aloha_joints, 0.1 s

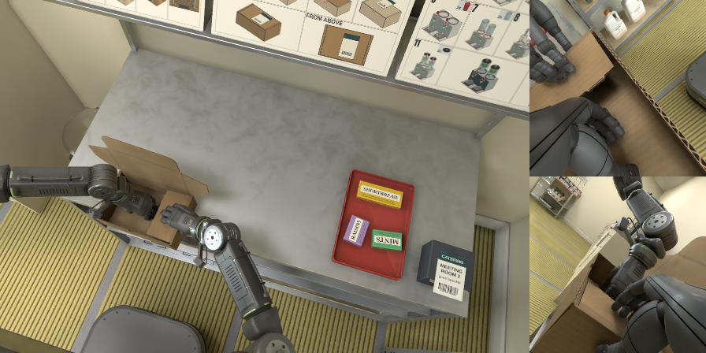R joints 37 50 -56 102 106 -43 -59, 462 -93 793, 8 39 -92, 18 90 40, 42, tips 12 11 104, 18 66 106, 3 66 105, -10 66 102, -23 68 92. L joints 74 26 -99 88 84 -56 -26, 475 35 742, -1 30 -95, -3 95 30, 35, tips 13 -15 105, 18 -63 105, 3 -64 105, -11 -64 102, -23 -65 91. Torso joints 651. Base. Camera 248 -393 1829, 38 9 -92, 28 -96 2
[1.290, 0.450, -1.727, 1.542, 1.470, -0.978, -0.458, 0.44, 0.013, -0.015, 0.105, 0.018, -0.063, 0.105, 0.003, -0.064, 0.105, -0.011, -0.064, 0.102, -0.023, -0.065, 0.091, 0.654, 0.874, -0.981, 1.781, 1.847, -0.744, -1.029, 0.52, 0.012, 0.011, 0.104, 0.018, 0.066, 0.106, 0.003, 0.066, 0.105, -0.010, 0.066, 0.102, -0.023, 0.068, 0.092, 0.651, 0.000, 0.000, 0.000]

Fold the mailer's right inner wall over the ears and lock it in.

[1.281, 0.440, -1.739, 1.527, 1.458, -0.976, -0.457, 0.58, 0.013, -0.015, 0.105, 0.019, -0.084, 0.105, 0.003, -0.064, 0.105, -0.010, -0.063, 0.102, -0.023, -0.065, 0.091, 0.758, 0.853, -1.068, 1.786, 1.685, -0.810, -0.850, 0.38, 0.013, 0.020, 0.103, 0.017, 0.062, 0.105, 0.003, 0.064, 0.105, -0.010, 0.061, 0.102, -0.023, 0.063, 0.092, 0.650, 0.000, 0.000, 0.000]
